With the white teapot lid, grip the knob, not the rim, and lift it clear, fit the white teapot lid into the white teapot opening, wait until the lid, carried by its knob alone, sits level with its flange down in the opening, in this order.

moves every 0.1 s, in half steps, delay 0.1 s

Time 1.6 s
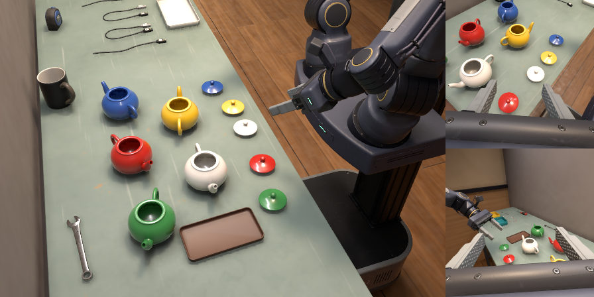C544 R520619522477507403403498523110e608593591 L530661449438567542559504580063e619580464

L461540572487502478500e481498465
L464534560490502482489e467498473
L466538556490502485500e442496514
L467544555489502484500e422498563
L467554555488502481496e411506582
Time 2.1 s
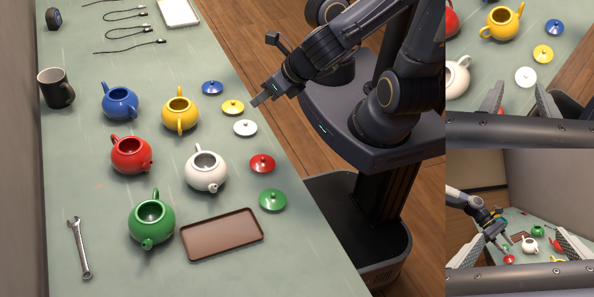C544 R520619522477507403403498523110e608593591 L520672466453581535562502579048e612580461

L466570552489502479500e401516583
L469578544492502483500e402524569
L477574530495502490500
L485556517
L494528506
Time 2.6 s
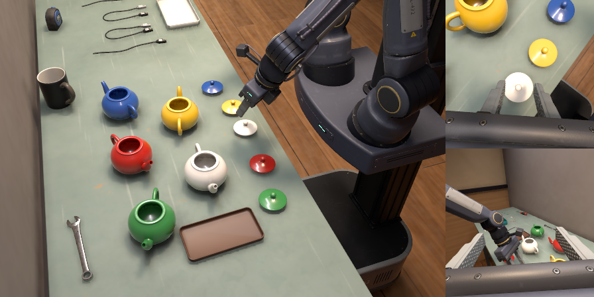C544 R520620523477507403403499523110e608593591 L513691478465590528563501577044e588584480

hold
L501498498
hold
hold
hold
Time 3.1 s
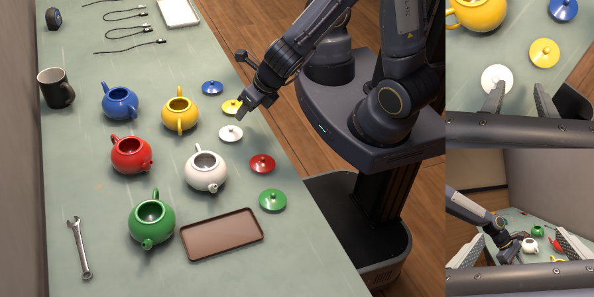C544 R520620523477507403403498523110e608593591 L512693478465589528563500577044e584585480

hold
L483496490502496501500
L466494479502492501500
L450498470500490500500
L450502467500490500500
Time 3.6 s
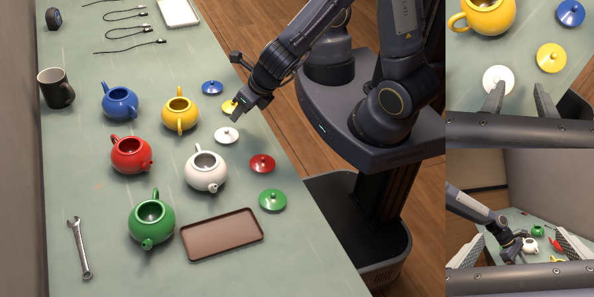C544 R520620522477507403403498523110e608593591 L508692475464589527561500580044e582585480

L457506471502492501500
L469506481502494501500
L483504490
L493500496500498500500
hold
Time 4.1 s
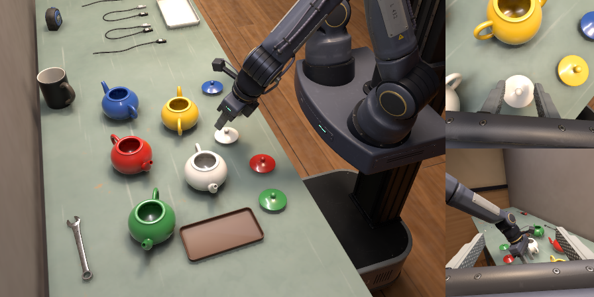C544 R520620522477507403403499523110e608593591 L499694470462589526556500583044e573589481

L503498499
L503500499500500500495
L504512498
L505524499499500502490e483512516
L504528500e481516524
L503524499498500499494e480516521
